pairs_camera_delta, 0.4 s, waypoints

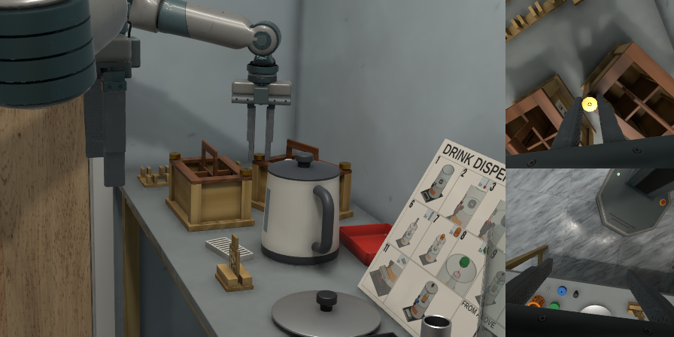R -191 -9 1071, -3 96 27, -34 -27 90, 128. L 15 -31 1867, -3 96 26, 100 4 -3, 24. Base. Camera 597, 3 -96 -27

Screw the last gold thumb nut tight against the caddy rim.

R: position x=+0 y=+0 z=+0 rotation rx=+0.0 ry=+0.0 rz=+0.1 | L: position x=+1 y=+3 z=+0 rotation rx=-0.6 ry=+16.3 rz=+4.7 grip=-24 | base forward=+0 left=+0 turn_left=+0.0
